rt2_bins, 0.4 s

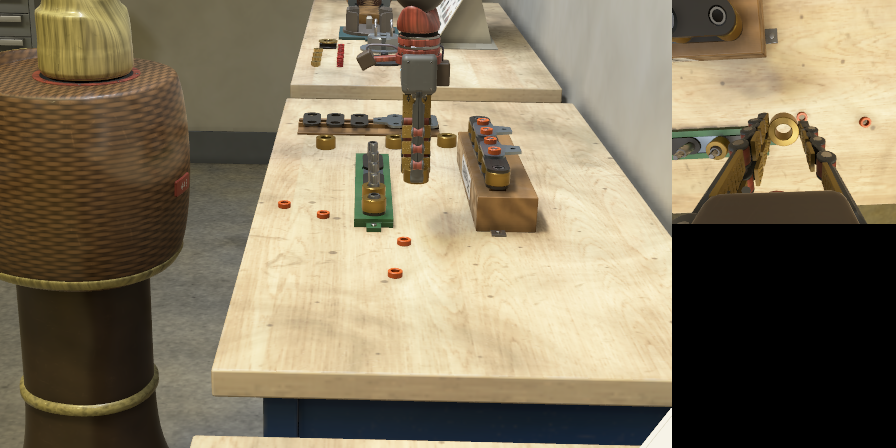R 626 -85 119, 2 0 -100, 21 -98 1, 38. Base. Camera 891 -1743 623, -22 92 -34, 97 23 1

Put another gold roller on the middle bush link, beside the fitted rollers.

0 88 195 129 128 128 128 197 128 128 128
